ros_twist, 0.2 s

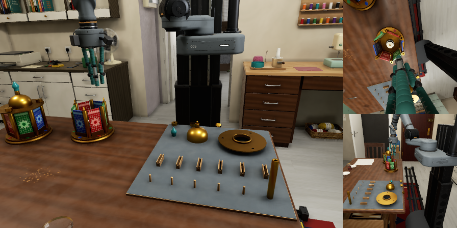R 311 -409 223, 0 -1 -100, -95 -31 0, 26. Base. Camera 1176 -21 430, -92 -10 -37, -9 100 -4

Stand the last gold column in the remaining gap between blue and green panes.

twist: {linear: {x: 0.133, y: 0.194, z: 0.054}, angular: {x: 0.03, y: -0.03, z: 0.30}}
gripper: {position: 0.026}
cmd_vel: {linear: {x: 0.000, y: 0.000}, angular: {z: 0.00}}
